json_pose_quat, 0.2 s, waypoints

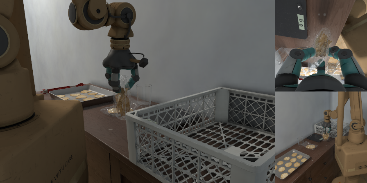R 265 257 162, -7 12 -99, -91 -40 2, 32, tips 0 -26 119, 23 13 118, -23 13 118. Camera 407 -448 308, -12 97 -23, 99 11 -3
{"arm": {"position": [0.265, 0.257, 0.162], "rotation": [0.030, -0.836, 0.545, 0.060], "gripper": 0.032, "thumb": [0.000, -0.026, 0.119], "index": [0.023, 0.013, 0.118], "middle": [-0.023, 0.013, 0.118]}}

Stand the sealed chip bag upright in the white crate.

{"arm": {"position": [0.272, 0.254, 0.206], "rotation": [0.032, -0.836, 0.545, 0.060], "gripper": 0.018, "thumb": [0.000, -0.025, 0.118], "index": [0.021, 0.013, 0.117], "middle": [-0.021, 0.012, 0.117]}}
